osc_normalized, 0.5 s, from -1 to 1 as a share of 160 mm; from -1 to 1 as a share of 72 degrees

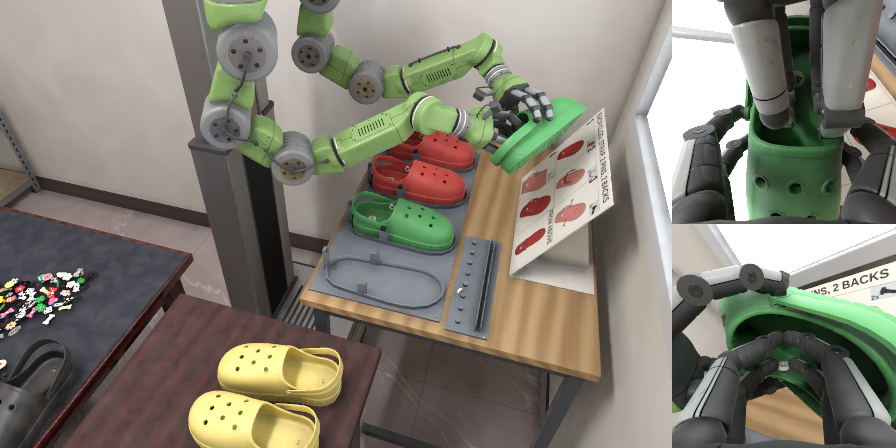R 616 61 282, 85 40 -33, 26 -88 -40, 0, tips 19 -6 146, 18 6 146, -18 12 147, -18 -14 147. L 635 71 304, 60 -71 -37, -25 27 -93, 110, tips 18 74 142, 18 -51 150, -18 -42 148, -18 65 143. Base. Camera 571 -1011 898, -28 70 -66, 94 34 -3

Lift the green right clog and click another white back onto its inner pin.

[-0.013, -0.002, 0.001, 0.000, 0.000, 0.000, 1.00, 0.000, 0.000, 0.000, 0.000, 0.000, 0.000, 0.000, 0.000, 0.000, 0.000, 0.000, 0.000, 0.000, 0.000, 0.000, 0.000, 0.000, 0.000, -0.50, 0.000, 0.000, 0.000, 0.000, 0.000, 0.000, 0.000, 0.000, 0.000, 0.000, 0.000, 0.000, 0.000, 0.000, 0.000]
